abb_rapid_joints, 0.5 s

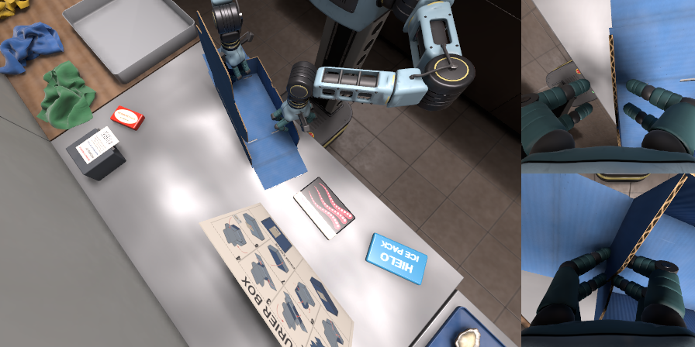R joints 116 24 -129 102 -70 60 153, 456 -98 853, 1 0 -100, -2 100 0, 0, tips 19 -3 128, 19 12 120, -19 7 120, -19 -7 120. L joints 94 51 -102 109 -90 81 31, 450 195 857, 0 -1 -100, 90 -44 0, 41, tips 19 28 113, 19 -29 113, -19 -29 113, -19 29 113. Torso joints 630. Base. Camera 790 436 1577, -19 -24 -95, -74 67 -2
T_ROB_R: MoveAbsJ [116.4,23.9,-129.1,101.9,-69.7,59.9,153.3], vmax, fine, tool0;
T_ROB_R: g_MoveTo 0.0;
T_ROB_R: Set_thumb [18.8,-3.1,128.3];
T_ROB_R: Set_index [18.6,12.4,119.9];
T_ROB_R: Set_middle [-18.6,7.2,120.4];
T_ROB_R: Set_ring [-18.6,-7.1,120.2];
T_ROB_L: MoveAbsJ [94.3,51.4,-102.0,108.9,-90.1,80.7,31.4], vmax, fine, tool0;
T_ROB_L: g_MoveTo 40.9;
T_ROB_L: Set_thumb [18.5,28.4,113.1];
T_ROB_L: Set_index [18.6,-28.7,112.9];
T_ROB_L: Set_middle [-18.6,-28.9,113.1];
T_ROB_L: Set_ring [-18.6,28.8,113.1];
Set_torso [629.6];
Set_base [0.0,0.0,0.0];

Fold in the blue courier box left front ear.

T_ROB_R: MoveAbsJ [115.7,23.7,-129.3,101.4,-69.8,59.6,152.9], vmax, fine, tool0;
T_ROB_R: g_MoveTo 0.2;
T_ROB_R: Set_thumb [18.7,5.2,124.3];
T_ROB_R: Set_index [18.6,6.4,117.8];
T_ROB_R: Set_middle [-18.6,-1.0,117.4];
T_ROB_R: Set_ring [-18.6,1.3,116.6];
T_ROB_L: MoveAbsJ [94.6,57.2,-102.6,119.6,-92.3,81.1,30.2], vmax, fine, tool0;
T_ROB_L: g_MoveTo 40.8;
T_ROB_L: Set_thumb [18.5,28.2,113.2];
T_ROB_L: Set_index [18.6,-28.3,113.4];
T_ROB_L: Set_middle [-18.6,-29.2,112.4];
T_ROB_L: Set_ring [-18.6,28.5,113.6];
